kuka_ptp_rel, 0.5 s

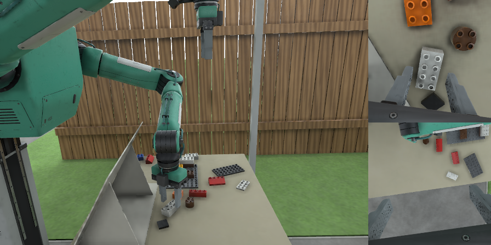R joints 113 15 -91 84 -68 97 -110, 578 6 504, 0 0 -100, 0 100 0, 110. L joints 72 12 -109 98 68 -71 -31, 453 -29 41, 0 0 -100, 83 -56 0, 48. Torso joints 708. Base. Camera 512 -731 521, -1 96 -29, 100 0 -4

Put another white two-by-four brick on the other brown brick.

L: PTP_REL {A1 -1.69, A2 -0.40, A3 -0.77, A4 -1.85, A5 -1.27, A6 1.23, A7 -0.53}
L: GRIP(7.7)
